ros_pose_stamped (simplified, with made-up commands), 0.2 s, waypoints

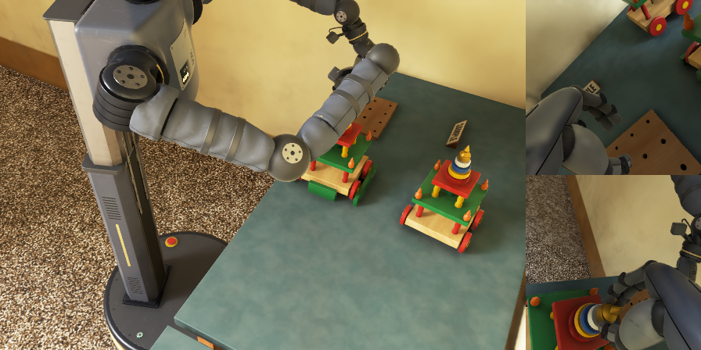R 493 104 259, 0 0 -100, -47 88 0, 18, tips 15 30 124, 23 64 125, 6 62 125, -10 43 56, -22 42 51. L 560 351 153, 0 0 -100, -88 48 0, 40, tips 15 -19 124, 24 -74 125, 7 -74 125, -10 -40 66, -22 -39 59. Base. Camera 447 -990 1101, -10 69 -71, 99 15 0
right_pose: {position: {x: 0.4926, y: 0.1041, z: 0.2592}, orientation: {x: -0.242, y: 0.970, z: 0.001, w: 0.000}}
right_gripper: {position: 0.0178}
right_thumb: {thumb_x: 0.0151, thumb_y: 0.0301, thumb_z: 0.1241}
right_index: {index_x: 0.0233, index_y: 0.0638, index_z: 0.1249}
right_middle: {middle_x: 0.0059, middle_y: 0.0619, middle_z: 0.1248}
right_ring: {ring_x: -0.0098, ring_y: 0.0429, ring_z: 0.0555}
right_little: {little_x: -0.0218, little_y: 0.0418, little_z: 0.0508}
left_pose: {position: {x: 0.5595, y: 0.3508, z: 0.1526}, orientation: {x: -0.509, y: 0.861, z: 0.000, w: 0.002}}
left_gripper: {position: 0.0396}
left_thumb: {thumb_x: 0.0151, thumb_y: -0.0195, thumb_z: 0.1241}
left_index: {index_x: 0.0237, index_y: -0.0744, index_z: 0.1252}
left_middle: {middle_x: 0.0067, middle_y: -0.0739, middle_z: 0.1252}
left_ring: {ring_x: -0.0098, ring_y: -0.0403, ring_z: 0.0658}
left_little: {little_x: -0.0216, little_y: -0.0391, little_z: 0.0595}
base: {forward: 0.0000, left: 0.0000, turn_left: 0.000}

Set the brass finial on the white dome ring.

right_pose: {position: {x: 0.4933, y: 0.1035, z: 0.2571}, orientation: {x: -0.056, y: 0.998, z: -0.001, w: 0.000}}
right_gripper: {position: 0.0031}
right_thumb: {thumb_x: 0.0163, thumb_y: 0.0448, thumb_z: 0.1198}
right_index: {index_x: 0.0220, index_y: 0.0550, index_z: 0.1222}
right_middle: {middle_x: 0.0058, middle_y: 0.0564, middle_z: 0.1227}
right_ring: {ring_x: -0.0099, ring_y: 0.0422, ring_z: 0.0560}
right_little: {little_x: -0.0215, little_y: 0.0418, little_z: 0.0509}
left_pose: {position: {x: 0.5599, y: 0.3506, z: 0.1524}, orientation: {x: -0.509, y: 0.861, z: 0.000, w: 0.002}}
left_gripper: {position: 0.0393}
left_thumb: {thumb_x: 0.0152, thumb_y: -0.0193, thumb_z: 0.1241}
left_index: {index_x: 0.0236, index_y: -0.0744, index_z: 0.1252}
left_middle: {middle_x: 0.0066, middle_y: -0.0741, middle_z: 0.1252}
left_ring: {ring_x: -0.0099, ring_y: -0.0408, ring_z: 0.0657}
left_little: {little_x: -0.0206, little_y: -0.0391, little_z: 0.0591}
